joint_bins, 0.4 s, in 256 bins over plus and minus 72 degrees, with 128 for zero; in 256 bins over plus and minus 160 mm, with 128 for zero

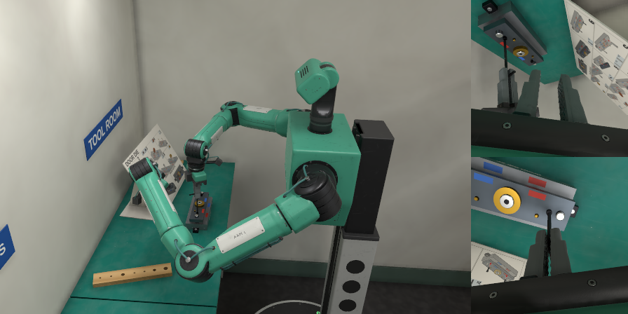R joints 79 42 -88 118 -100 89 -133, 491 -150 152, 0 0 -100, -48 88 0, 4. L joints 58 16 -50 88 -96 84 115, 608 -53 228, -11 -66 -75, 85 -44 27, 22. Torso joints 674. Base. Camera 247 1253 1071, 6 -88 -46, -100 -8 3

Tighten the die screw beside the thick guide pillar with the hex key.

126 128 128 128 126 127 138 0 128 128 128 128 128 128 128 50 128 128 128 128
